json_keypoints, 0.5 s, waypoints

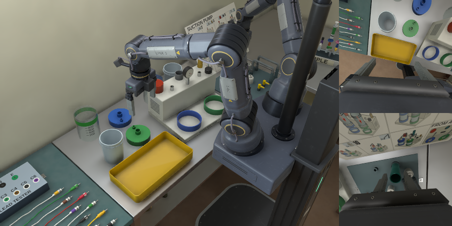R 475 -423 109, 0 0 -100, -9 -100 0, 46. L 351 378 317, 0 0 -100, 17 -99 0, 110. Base. Camera -383 999 1121, 52 -54 -66, -72 -70 0
{"right": {"points": [475.0, -423.5, 228.7, 477.8, -390.4, 108.8, 472.0, -455.8, 108.6]}, "left": {"points": [350.9, 378.2, 437.4, 361.8, 313.6, 317.7, 339.5, 441.7, 317.1]}, "base": [0.0, 0.0, 0.000]}

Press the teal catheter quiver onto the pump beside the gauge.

{"right": {"points": [475.3, -423.6, 211.4, 478.0, -390.5, 91.5, 472.5, -455.8, 91.3]}, "left": {"points": [350.6, 378.3, 437.5, 361.5, 313.7, 317.8, 339.2, 441.7, 317.2]}, "base": [-0.1, 0.0, 0.000]}
